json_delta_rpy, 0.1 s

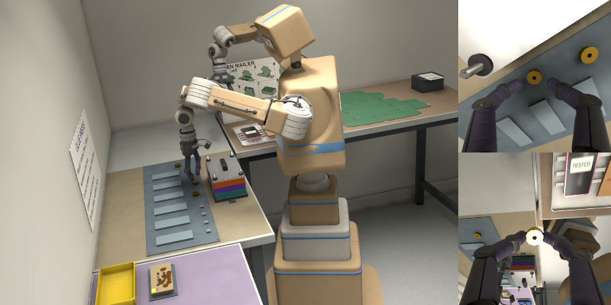R 369 -291 182, -6 24 -97, -97 -23 0, 18, tips 0 -18 146, 0 17 146. L 434 84 42, 0 0 -100, 15 99 0, 35, tips 0 26 146, 0 -25 146. Base. Camera -77 1666 810, 21 -90 -39, -98 -17 -12

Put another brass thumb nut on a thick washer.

{"right": {"grip": 0.03}, "left": {"position": {"x": 0.0, "y": -0.1, "z": -4.3}}}
